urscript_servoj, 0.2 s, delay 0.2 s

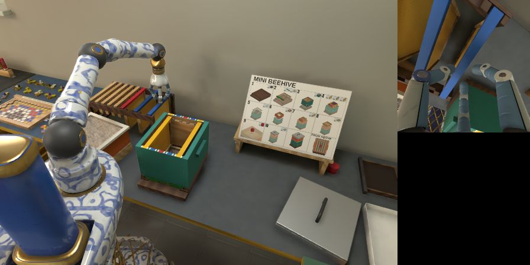R joints -2 64 -51 62 49 73 68, 625 -205 202, 1 4 -100, -38 -92 -4, 36, tips 0 -26 146, 22 13 147, -22 13 147. Torso joints 583. Base. Camera -522 -382 884, 78 -2 -62, -2 -100 0
servoj([-0.0391, 1.1230, -0.8835, 1.0857, 0.8583, 1.2767, 1.1876])
rq_move(191)
set_thumb([0.000, -0.026, 0.146])
set_index([0.022, 0.013, 0.147])
set_middle([-0.022, 0.013, 0.147])
set_torso([0.583])
set_base([0.000, 0.000, 0.0000])

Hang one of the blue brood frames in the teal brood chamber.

servoj([-0.0336, 1.1298, -0.8762, 1.0883, 0.8645, 1.2659, 1.1814])
rq_move(192)
set_index([0.021, 0.012, 0.146])
set_base([0.000, 0.000, -0.0001])
